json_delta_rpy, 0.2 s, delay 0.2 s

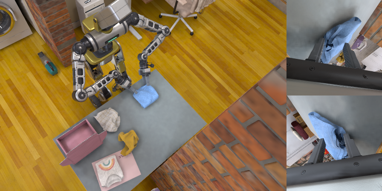R 413 -36 35, 77 32 -55, -58 2 -81, 44. L 419 79 35, 74 -39 -54, 58 -3 81, 44. Base. Camera 925 -555 1546, -27 33 -90, 65 76 8

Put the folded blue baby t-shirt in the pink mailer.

{"right": {"position": {"x": 2.4, "y": 0.3, "z": -2.7}, "rotation": {"roll": 0.1, "pitch": -0.1, "yaw": 0.0}, "grip": 0.20}, "left": {"position": {"x": 2.2, "y": -0.2, "z": -1.8}, "grip": 0.20}}
